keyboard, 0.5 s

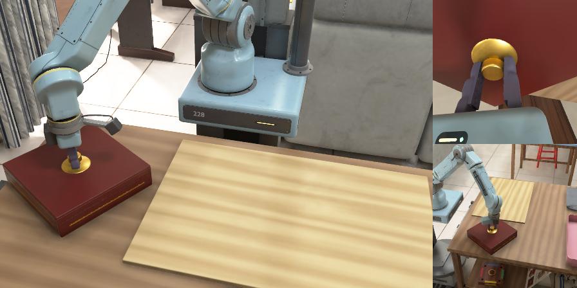R -287 644 791, 1 100 0, 28 0 -96, 27. Camera 718, 0 60 80, 100 -1 0

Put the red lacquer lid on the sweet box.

> f3 z17
